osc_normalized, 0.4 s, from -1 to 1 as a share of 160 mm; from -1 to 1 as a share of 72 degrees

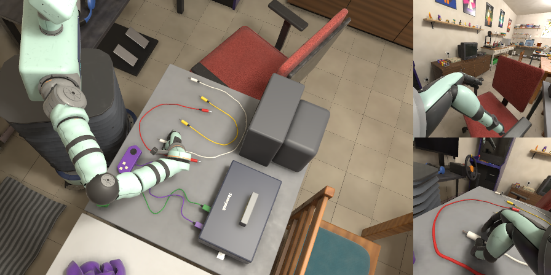R 380 -278 11, -44 25 -86, 51 86 0, 8, tips 14 25 90, 15 54 91, 5 37 61. L 480 280 235, 36 -67 -65, -89 -45 -3, 81, tips 13 10 103, 18 -89 104, 3 -89 105. Base. Camera 398 -811 1305, 10 38 -92, 99 -13 5

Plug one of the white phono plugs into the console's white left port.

[-0.016, 0.009, -0.080, -0.008, -0.008, 0.004, 0.79, 0.000, 0.013, 0.003, 0.002, -0.002, -0.002, 0.006, 0.000, -0.008, 0.000, 0.000, 0.000, 0.000, 0.000, 0.000, -1.00, 0.000, 0.000, 0.000, 0.000, 0.000, 0.000, 0.000, 0.000, 0.000, 0.000, 0.000, 0.000]
